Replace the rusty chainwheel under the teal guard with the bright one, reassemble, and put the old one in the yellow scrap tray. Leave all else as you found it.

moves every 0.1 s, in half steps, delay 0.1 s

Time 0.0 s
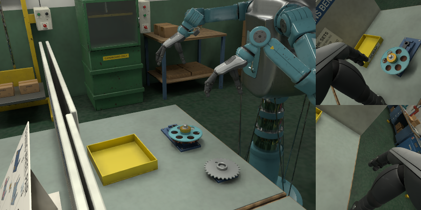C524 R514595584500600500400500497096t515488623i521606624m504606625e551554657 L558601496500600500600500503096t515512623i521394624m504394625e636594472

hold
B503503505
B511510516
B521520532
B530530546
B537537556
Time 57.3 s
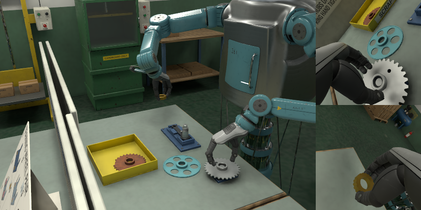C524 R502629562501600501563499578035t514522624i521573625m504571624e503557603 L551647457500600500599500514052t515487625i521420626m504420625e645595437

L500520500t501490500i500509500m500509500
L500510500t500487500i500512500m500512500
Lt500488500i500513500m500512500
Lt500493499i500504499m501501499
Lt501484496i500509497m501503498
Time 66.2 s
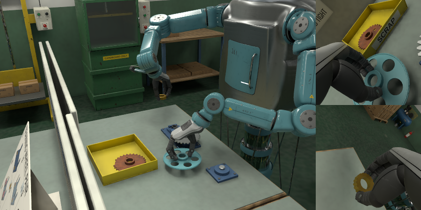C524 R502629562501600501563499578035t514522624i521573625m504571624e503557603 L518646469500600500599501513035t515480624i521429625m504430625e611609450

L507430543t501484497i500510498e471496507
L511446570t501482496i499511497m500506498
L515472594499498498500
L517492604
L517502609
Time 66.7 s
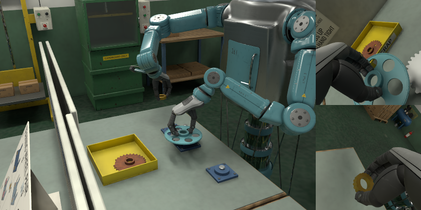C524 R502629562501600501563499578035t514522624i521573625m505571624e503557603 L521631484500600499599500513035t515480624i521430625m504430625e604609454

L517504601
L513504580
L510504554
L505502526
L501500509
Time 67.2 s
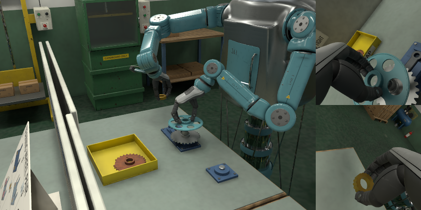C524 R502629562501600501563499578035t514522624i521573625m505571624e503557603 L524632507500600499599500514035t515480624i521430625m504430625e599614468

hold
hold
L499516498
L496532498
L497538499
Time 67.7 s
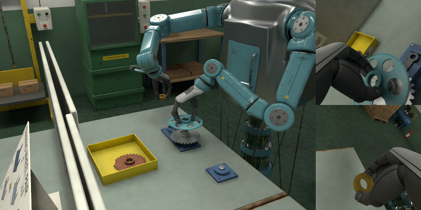C524 R502629562501600501563499578035t514522624i521573625m505571624e503557603 L524633508500600499599500514035t515480624i521430625m504430625e600615468

L498538501
L500532500
L500526500
L500522500
L500520500t501487498i500508499m500504499
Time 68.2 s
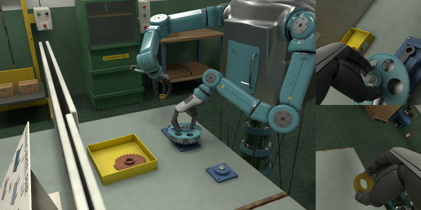C524 R502629562501600501563499578035t514522624i521573625m505571624e503557603 L524642508500600499599500514035t515480624i521430625m504430625e603616468

Lt500495500i500503500m500501500
L500500500t500501500i500499500m500499500
L500498500t500501500i500499500m500499500
L500498500t500502500i500498500m500498500
Lt500502500i500498500m500497500
L500498500t500505500i500494500m500493500
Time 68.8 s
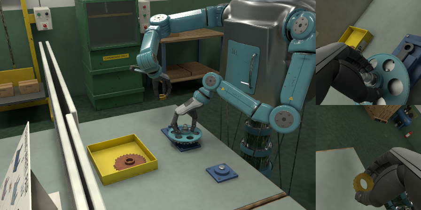C524 R502629562501600501563499578035t514522624i521573625m505571624e503557603 L524644508500600499599500514039t515482625i521428626m504428625e604616468

Li500493500m500493500
Lm500494500
Lt500501500
L500492500e496496493
L500480500i500499500
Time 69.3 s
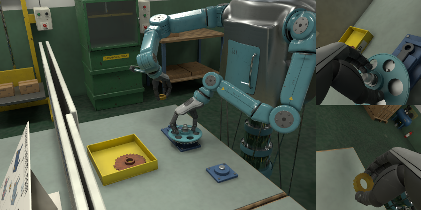C524 R502629562501600501563499578035t514522624i521573625m505571624e503557603 L524644508500600499599500514052t515487625i521421626m504420625e604616468

L500466500
L500452500
L504446488t500505500i500495500m500495500
L511450466t500510500i500489500m500489500
R504500488500498500500 L518464440t500515500i500484500m500485500
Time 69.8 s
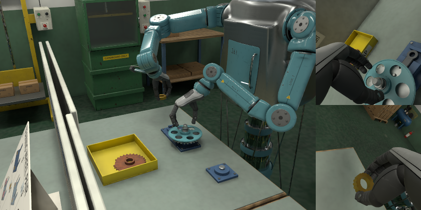C524 R502629562501600501563499578035t514522624i521573625m505571624e503557603 L524634507500600499599500514053t515488625i521419626m504419625e600615467

R514500467500494500500 L524480417t500518500i500483500m500483500
R524502443498486501500 L528490402t500517498i500484498m500484499
R535504419498480501500 L530494398e560474424
R541504403501478502500 L530494398m500494500
R544504396501476502500e526508391 L530494398
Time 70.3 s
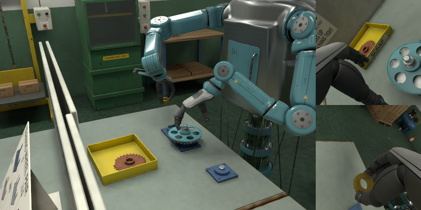C524 R507629550500600500555500583035t515522624i521573625m505571624e504559592 L531628485500600499599500514096t515510624i521397625m504396625e610610452

R544506393498476501500e536508392 L530494401
R543506395497476499500 L530494401
R542504397498476501500e556526400 L528494402
R543504402498476501500e565536406 L526494406
R537504415500480500500e566526419 L523496422
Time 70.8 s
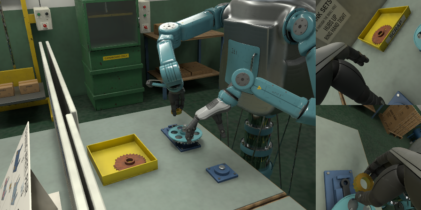C524 R518631522500600500536500593035t515522624i521573625m505571624e514563564 L539626459500600499599500514096t515512623i521397625m504394626e628599436

R527502439500484500500e554508437 L517496443
R514502464498490501500 L509498467500500500500
R504500485 L503500486
R501500497 L501500497
hold
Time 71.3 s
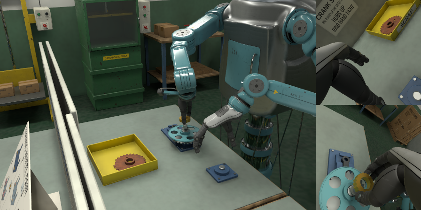C524 R524632508500600500524500597035t515522624i521573625m505571624e526566550 L542626445500600500599500514096t515512623i521397625m504394626e636591431

hold
hold
hold
L499502503
hold
hold
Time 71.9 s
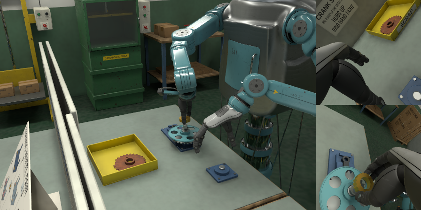C524 R524632508500600500524500597035t515522624i521573625m505571624e526566550 L542626446500600499599500514096t515512623i521397625m504394626e636591431

hold
R501506497
R501516494
R502526496
R502532499
R500530500
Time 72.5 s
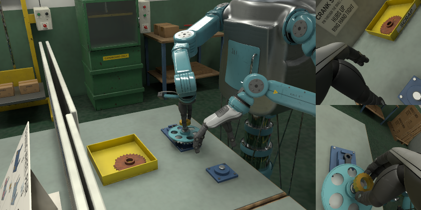C524 R524636507500600500524500597035t515522624i521573625m505571624e528568549 L542626446500600499599500514096t515512623i521397625m504394626e636592431

R500526500
R500522500t501520495i500486497m500494499
R500516500
R500510500e509512499
hold
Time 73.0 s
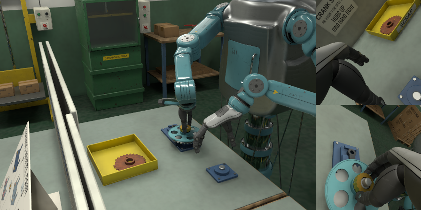C524 R525641507500600500524500597035t514522624i521573625m504571625e531571547 L542626446500600499599500514096t515512623i521397625m504394626e636592431

hold
hold
R500500500
hold
hold
hold
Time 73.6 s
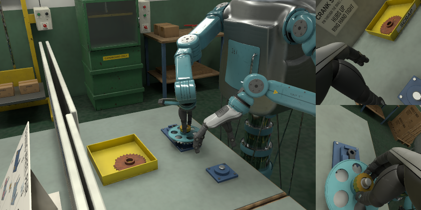C524 R525641508500600500524500597035t514522624i521573625m504571625e532572547 L542626446500600499599500514096t515512623i521397625m504394626e636591431

R500500500
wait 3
R500502500500542500500
R500504500498586501500
R500504500498606501500t504520495m500494498
R500504500499612498500 L500500500
R500504500499614498500e441522581
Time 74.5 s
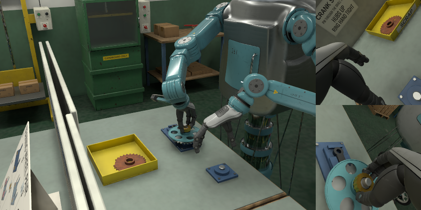C524 R524641507499600500568501574035t513522624i522573625m504571625e529574550 L542626446500600499599500514096t515512623i521397625m504394626e636591431

R498504501499614498500e433518601
R501504502499614498500
R501504502499614498500e453528620
R501504502497614499500
R501504502497614499500
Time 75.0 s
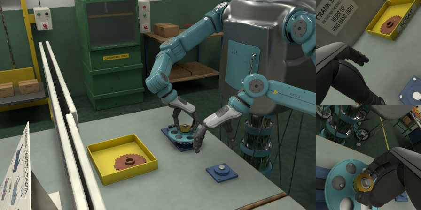C524 R524641507499600500598501479035t514521624i522572625m504570624e515580576 L542626446500600499599500514096t515512623i521397625m504394626e636591431

R501504502499606498500
R501504502499600498500
R503504501500594500500
R504504502498592501500
R506504501497592499500
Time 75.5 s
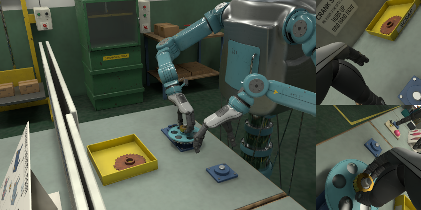C524 R524642508499600501539501408035t514521624i522572625m504570624e512584599 L542626446500600499599500514096t515512623i521397625m504394626e636592431

R504504499497598499500
R504504499500606500500
R503502498500610500500
R502502499498614501500e562562449
R502502499498614501500
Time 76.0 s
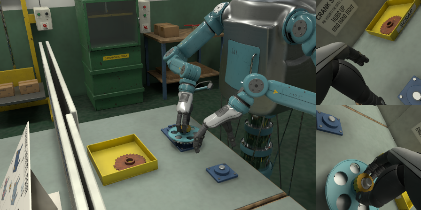C524 R524642508500600501460501409035t513522624i521572625m504571624e522598600 L542626446500600499599500514096t515512623i521397625m504394626e636592431

R502502499498614501500t504515497i499490498m500496499
R502502499500612500500t501505499i500497499m500499499e570532410
R502502499501594502500t500499500i500501500m500501500
R502502499501520502500t500499500i500501500m500501500
R502502499501442502500t501499500i500502500m500502500
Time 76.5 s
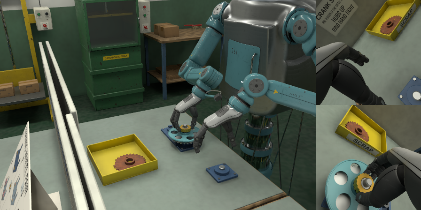C524 R524642508500600499400500493037t512520624i522573625m504571624e538608581 L542626446500600499599500514096t515512623i521397625m504394626e636591431

R500500500501400502500t500498500i500502500m500502500e435474579
R501500502500388500500t500494500i500506500m500506500
R500500500500386500500t501493500m500507500
R503500501500386500500t502495500e434438563
R503498501500386500500t502498500
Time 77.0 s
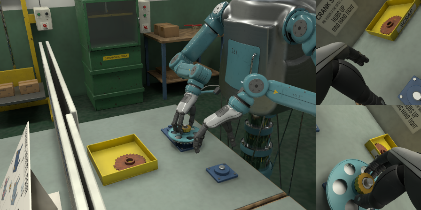C524 R524642508500600500435500424048t513515624i522579625m504577625e525601598 L542626446500600499599500514096t515512623i521397625m504394626e636591431

R500498500501388497500t501500500m500501501
R497498499501396497500
R496498501499404498500
R497498499500408500500
R498498497500406500500
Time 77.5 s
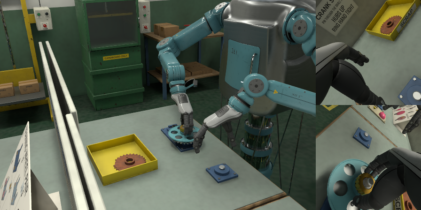C524 R525642508499600501527501404052t515513624i521580625m504581625e511583601 L542626446500600499599500514096t515512623i521397625m504394626e636591431

R501500497499404498500
R502500499499396498500
R502498499500388500500
R502498499500386500500
R502498499501386502500
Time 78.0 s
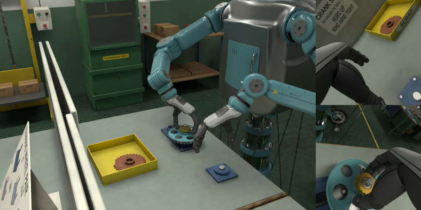C524 R524642508499600500593500463052t515513624i521580625m504580626e513579581 L542626446500600499599500514096t515512623i521397625m504394626e636591431

R500500500501386502500
R500500500501386502500
R500500500502386503500
R500500500502386503500t500504500i500497500m500496500e556476429
R498500501502390503500t500509500i500491500m500491500
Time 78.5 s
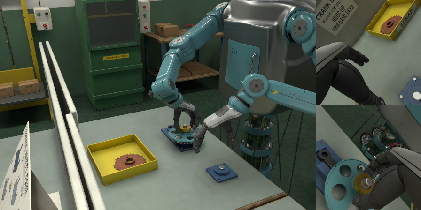C524 R525642507501600499579500561052t515513624i521580625m504580626e527574553 L542626446500600499599500514096t515512623i521397625m504394626e636591431

R498500501502402503500t500503500i500499500m500499500
R500500500501442502500t501509499i499495499m500498499
R500500500500480500500t500503500i500497500m500496500
Rt500499500
Ri500502500
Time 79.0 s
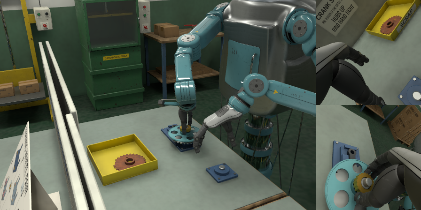C524 R525642508500600500524500597040t515519624i521574625m504575625e532571547 L542626446500600499599500514096t515512623i521397625m504394626e636591431

R500500500500510500500t500504500i500498500m500500499
R499500498498546501500t501512498i499494499m501498499
R499500498498584501500t501517497i500490498m501497498
R498502501500606500500t501508499i500494499m500498500
R501502502499612498500t502508499i500493499m500497499
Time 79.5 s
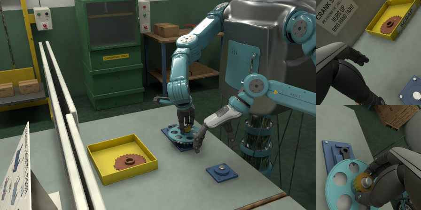C524 R525642507499600499553501585036t514521624i521573625m504572625e530572548 L542626446500600499599500514096t515512623i521397625m504394626e636591431

R501500502499612498500t503511498i499492498
R500500500499614498500t503513497i499491498m500497499
R500500500500614500500t503516497i499490498m500497499
R501500502499606498500t503517496i499489498m500496499e461530610
R501500502499580498500t503518496i499488498
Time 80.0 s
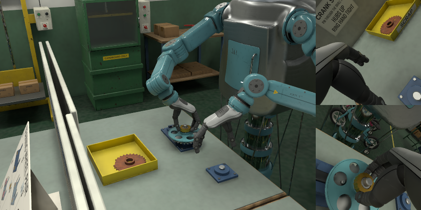C524 R524642507499600500600501497036t514521624i521573625m504571625e517580570 L542626446500600499599500514096t515512623i521397625m504394626e636591431

R501500502499552498500t503519496i499486498m500494499
R503500501499540498500i499486497
R503500501497538499500
R503500501498536501500t503514498i500491498m500497499
R500500500500542500500
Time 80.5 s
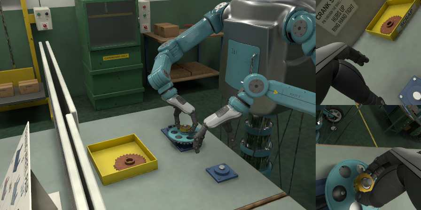C524 R524642508500600500584500446035t514521624i521572625m504570625e514584587 L542626446500600499599500514096t515512623i521397625m504394626e636591431

R500500500500564500500t504516497i500490498m500496499
R501502502500584500500t504515497i499491498m500497499
R501500502499574498500i499490498
R503500501499552498500t504517496i499489497m501496498
R502500499500538500500t504519495i499487497m501495498
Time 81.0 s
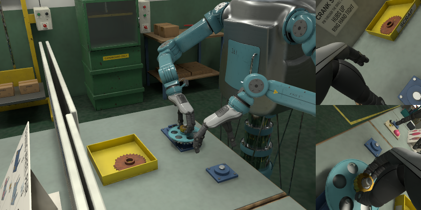C524 R524642508499600500541500409035t514521624i521573625m503571625e514587599 L542626446500600499599500514096t515512623i521397625m504394626e636591431

R502500499500532500500t504520495
R502500499499532498500
R502500499499532498500
R502500499500534500500
R502500499501558502500
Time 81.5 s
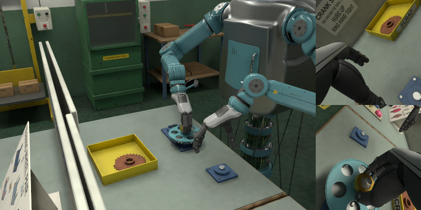C524 R524642508500600500511500401035t515521624i521572625m504570625e516590603 L542626446500600499599500514096t515512623i521397625m504394626e636591431

R502500499500590500500
R502500499500610500500
R502500499500614500500
R501500497498614501500
R501500497498616501500t503517496i500489497m500496499e571542416
